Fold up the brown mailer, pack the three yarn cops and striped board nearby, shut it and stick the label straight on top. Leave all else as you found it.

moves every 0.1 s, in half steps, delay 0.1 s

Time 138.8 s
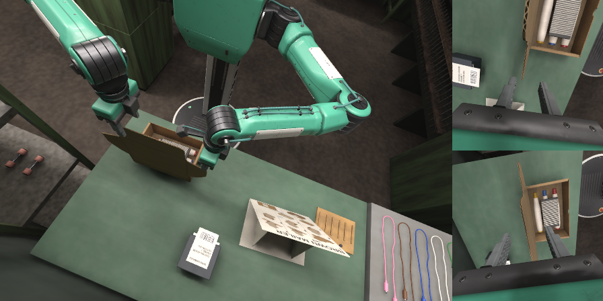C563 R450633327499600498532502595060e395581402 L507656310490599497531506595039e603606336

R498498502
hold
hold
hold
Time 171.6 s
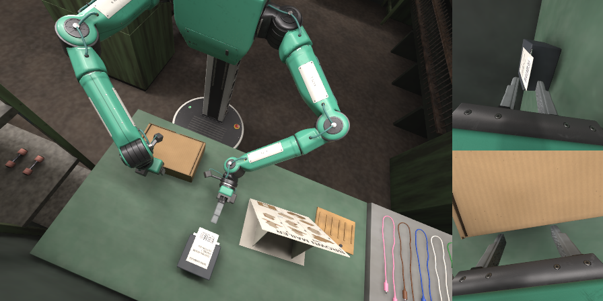C563 R456702319504599513595500470079e409615387 L518697269465521409507598519030e611633342

hold
L490502482
L481508461
L478510456
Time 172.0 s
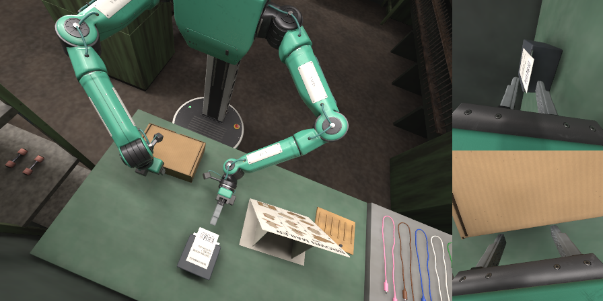C563 R456702319504599513595500470079e409615387 L516697266465520408507598519030e610634342

L483508463
L492502481
L497498497
hold
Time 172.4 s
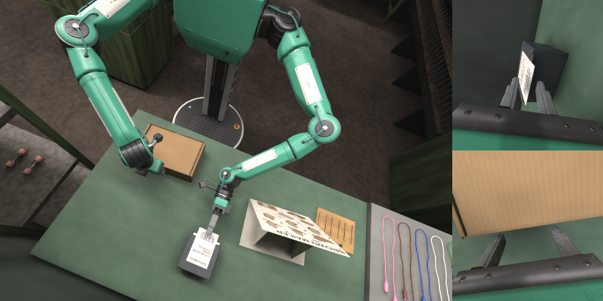C563 R456702319504599513595500470079e409615387 L513699259465521409507598519030e605636340

hold
hold
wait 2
L501496504e495492497
hold
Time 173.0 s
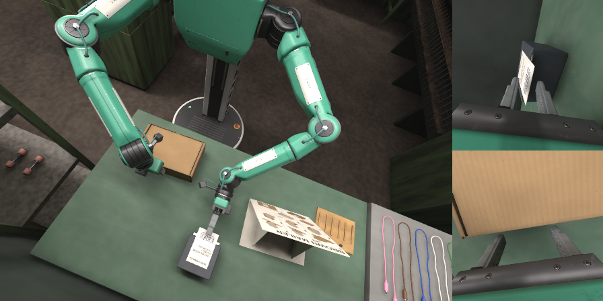C563 R456702319504599513595500470079e409615387 L514699259465521409507598519030e605636340

hold
hold
L500496502500500500470
hold
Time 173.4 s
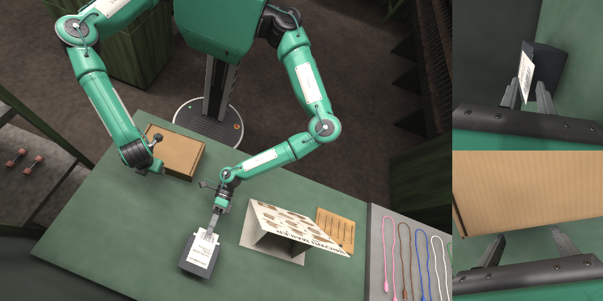C563 R456702319504599513595500470079e409615387 L514699259465521409507598519030e604635340

hold
L498500502
L498502502
L498490502
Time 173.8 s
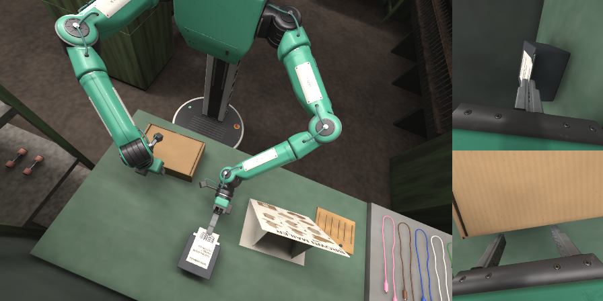C563 R456702319504599513595500470079e409615387 L514698259465520408507598519000e605634340

L499474504
L499450506
L501436512
L502424518e520460499
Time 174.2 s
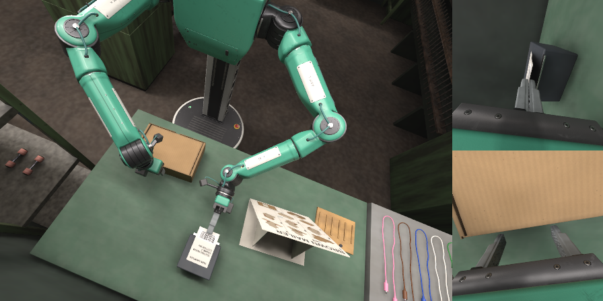C563 R456702319504599513595500470079e409615387 L514692260465521409508598519000e607632340

L502424528e518458500
L496448554
L490474582500498500500
L485490598
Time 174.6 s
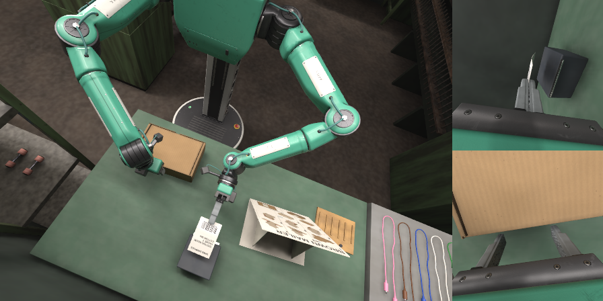C563 R456702319504599513595500470079e409615387 L514680266465521409507598520000e612624341

L483494604e494510499
L483498606500498500500e487512497
L483498606e487516497
L483498606500498500500e483522496
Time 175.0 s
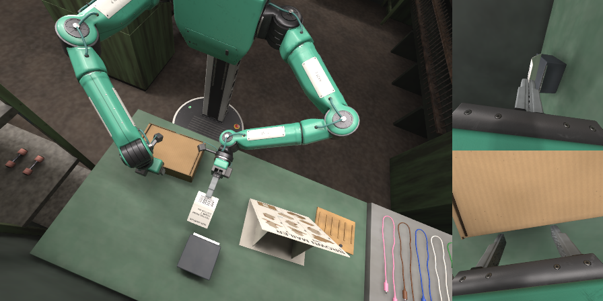C563 R456702319504599513595500470079e409615387 L510678290467521408507598520000e613625341

L485496606e474526496
L483498606498498500500e468530493
L483496606498498500500e459530491
L483498604
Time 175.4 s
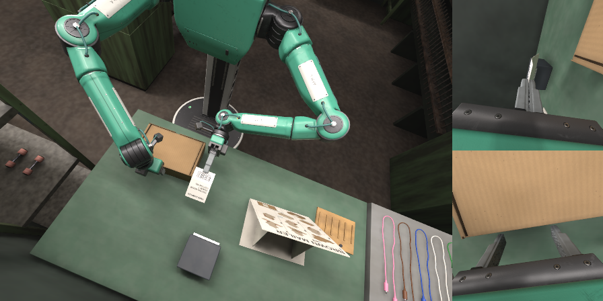C563 R456702319504599513595500470079e409615387 L507678312468521408507598520000e609630340

L483498606500498500500
L483498604500496500500e437546494
L477498599e425546494
L454500576e413544495
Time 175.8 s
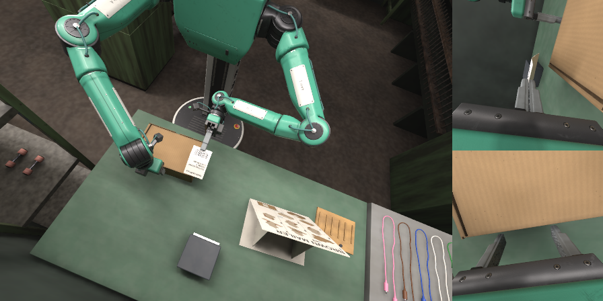C563 R456702319504599513595500470079e409615387 L503678334470521407506598520000e598639339

L430504551e402542500
L413506534e398536503
L408506529e399530507
L406506529e400526512
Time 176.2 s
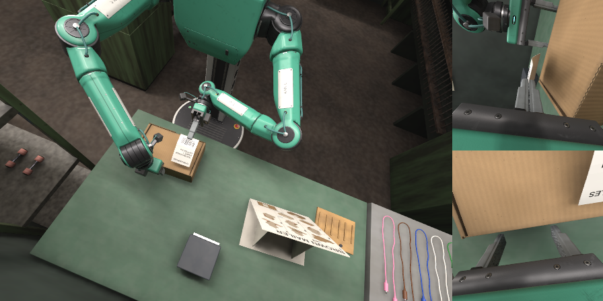C563 R456702319504599513595500470079e409615387 L488679344470521407506598520000e578648338

L414506528e411522516
L447504518
hold
hold
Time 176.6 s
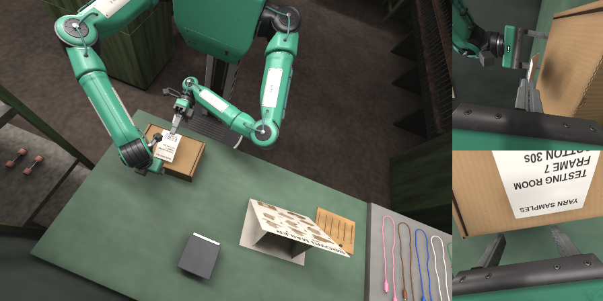C563 R456702319504599513595500470079e409615387 L473680349470521407506598520000e560653341

hold
hold
hold
R500468502500500500460 L498522502500496498500
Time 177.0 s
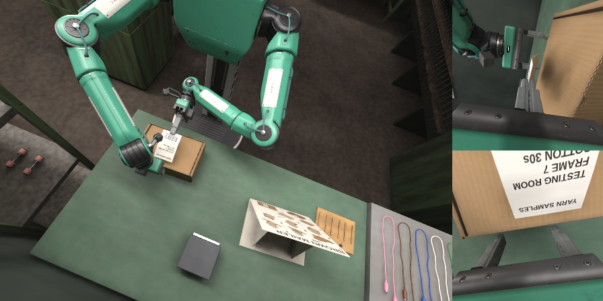C563 R456702319504599513595500470079e409615387 L474680348470521407506598520000e560653341

R505438505498500500460 L499544504500494498500
R516432515492500502460 L502548510500494500500
R533448527488500503474 L503538514
R545464537485500505500 L503530512
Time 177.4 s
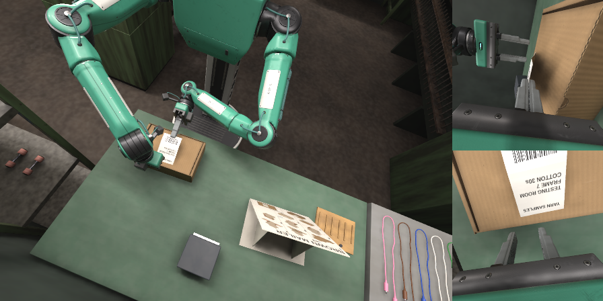C563 R458691321503599510595500470030e407609388 L474688349474521406506598520000e559658343

R551480542485500505500 L504524507
R539506538488500503500 L503514505
R524526534494500501500
R509534521
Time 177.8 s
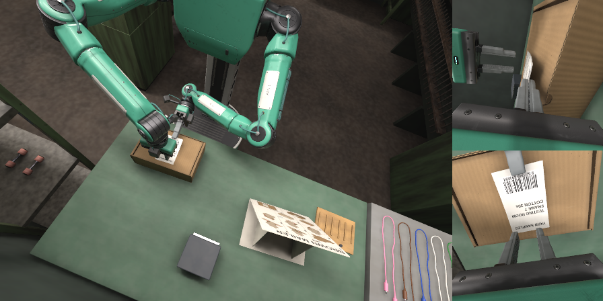C563 R467689329500600500595500470030e405602390 L474693351474521406506598520000e559661345

R504528509
R502524502e509512494
R500520502
R500512502
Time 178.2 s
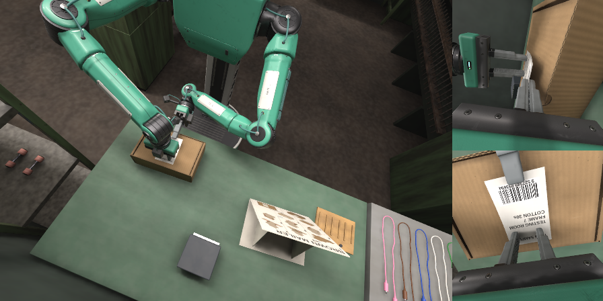C563 R468695331500600500595500470030e405605389 L474693351473521406506598520000e559661345

L500498502
hold
hold
L500498502500500500513
hold
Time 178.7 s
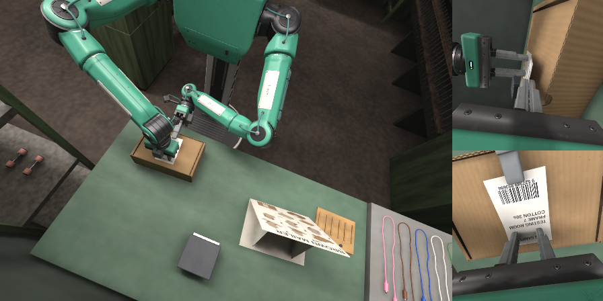C563 R467696331500600500595500470030e405605389 L474693351473521406506598520000e559661345

hold
hold
L503496514
L509492533e503524514
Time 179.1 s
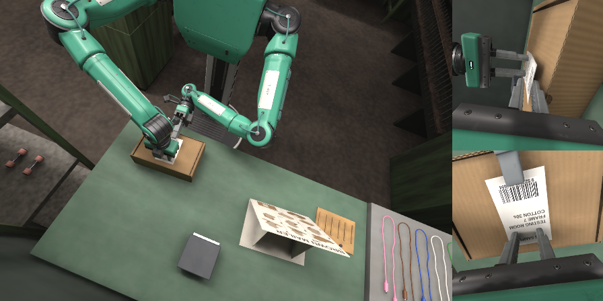C563 R467696331500600500595500470030e405605389 L474693351474521406506598520013e559661345

L517490556e524570542
L522490571e543608574
L532504560e560606583
L544530531498502500500e583576567
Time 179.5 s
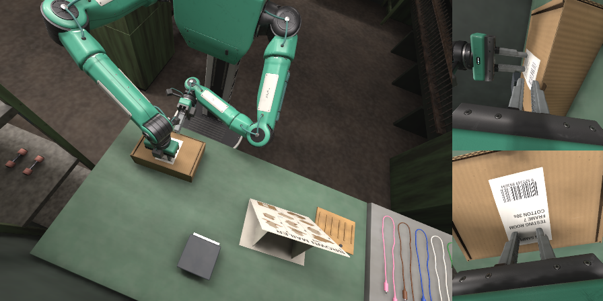C563 R468696331500600500595500470030e405605389 L477691361473521406506598521013e563674354

L547548500498504500500e595548548
L541552482498506500500e594534542
R503506512 L525542474e574526538
R508508527 L508524472e542512523
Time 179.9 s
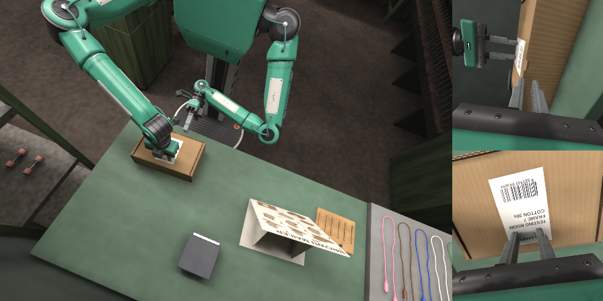C563 R468696331500600500595500470030e405605389 L484698364472521406506598520013e581687366

R514508544 L497508478e513502505
R517510556500500500500
R518510560
R518510562
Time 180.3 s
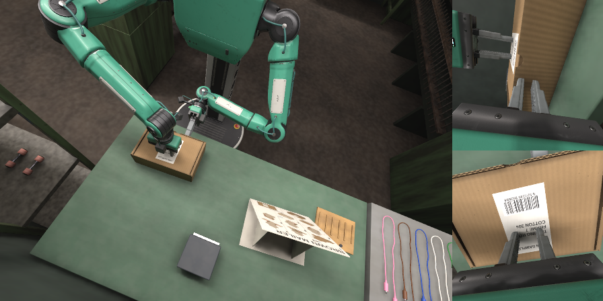C563 R470696337500600499595499469030e403604390 L486703360470520407506598519013e586688370

R520510563
R520510563
R516510554
R509510533
